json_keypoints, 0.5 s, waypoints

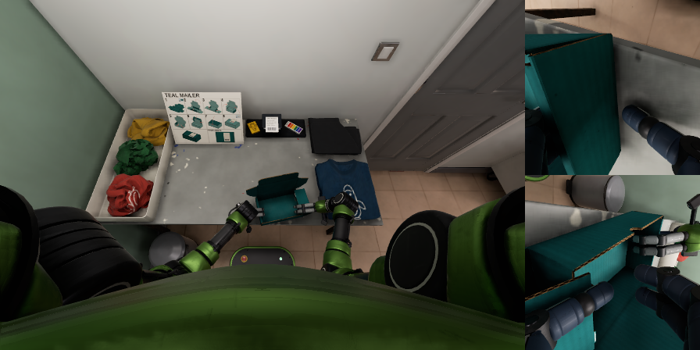R 348 -176 85, 4 85 -53, -26 52 82, 19, tips 0 -8 139, 12 28 146, -12 28 146. L 343 28 23, 25 -45 -86, -2 88 -47, 22, tips 0 18 144, 12 -22 147, -12 -21 147. Base. Head 0 65. Camera 86 3 1022, 43 0 -90, 0 -100 0
{"right": {"points": [343.3, -278.0, 147.6, 352.9, -186.0, 68.8, 342.9, -166.1, 100.2], "thumb": [0.0, -7.7, 139.2], "index": [11.5, 27.9, 146.2], "middle": [-11.5, 28.0, 146.5]}, "left": {"points": [312.8, 82.0, 126.0, 342.7, 46.2, 13.4, 343.7, 9.4, 33.2], "thumb": [0.0, 17.5, 144.4], "index": [11.5, -21.6, 146.6], "middle": [-11.5, -21.2, 146.7]}, "base": [0.0, 0.0, 0.000], "head": [0.002, 1.131]}

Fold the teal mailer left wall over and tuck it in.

{"right": {"points": [337.4, -276.0, 129.0, 350.2, -194.9, 30.1, 329.0, -149.6, 107.4], "thumb": [0.0, -61.9, 144.5], "index": [11.5, 27.7, 146.2], "middle": [-11.5, 28.3, 146.5]}, "left": {"points": [312.0, 84.6, 118.7, 340.4, 63.3, -1.6, 342.3, -1.3, 32.4], "thumb": [0.0, 51.4, 148.6], "index": [11.5, -17.7, 145.6], "middle": [-11.5, -20.9, 146.6]}, "base": [0.0, 0.1, 0.000], "head": [0.001, 1.128]}
